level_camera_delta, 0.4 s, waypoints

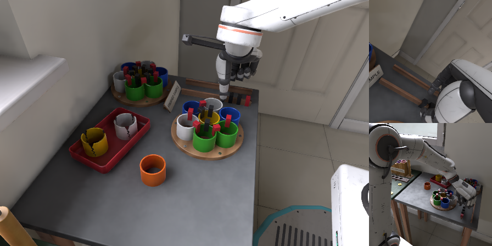R 144 445 653, 3 100 6, 28 -6 96, 20, tips 21 38 177, 22 96 179, 9 62 105, -14 57 94, -30 55 84. Base. Camera 493, 3 67 74, 100 -5 0

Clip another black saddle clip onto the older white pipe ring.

R500523500500500500487t501508500i500489500m500499500r500500501l500500499 B500500500
